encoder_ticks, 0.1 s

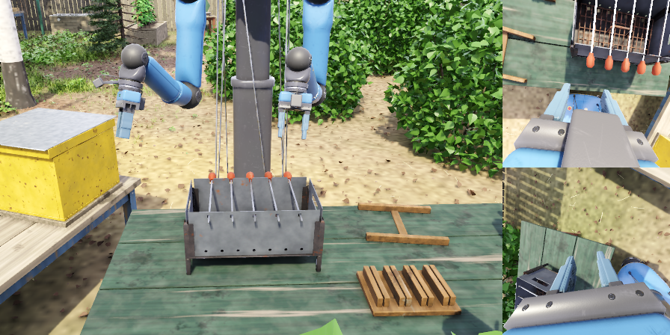R joints 25 2 127 0 -106 -140, 449 -387 278, 35 -16 -92, -86 -45 -25, 40. L joints -19 -6 134 -2 -105 16, 419 108 266, 37 -9 -93, -4 -100 8, 60. Torso joints 769. Base. Camera 1644 -37 687, -92 2 -40, 2 100 1
2332,2072,3494,2048,839,453,40,1831,1977,3571,2021,848,2235,60,769,0,0,2048

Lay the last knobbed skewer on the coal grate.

2332,2073,3492,2047,840,454,40,1821,1939,3630,2027,827,2242,60,769,0,0,2048
